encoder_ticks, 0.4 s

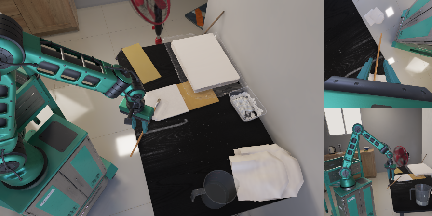R joints -59 20 -10 121 -3 39 -45, 562 317 82, 0 0 -100, -99 -12 0, 42. Camera 903 -78 1027, -27 47 -84, 87 50 0
1374,2278,1935,3422,2010,2488,1536,42

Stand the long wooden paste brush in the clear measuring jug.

1379,2312,1940,3432,2007,2443,1537,42
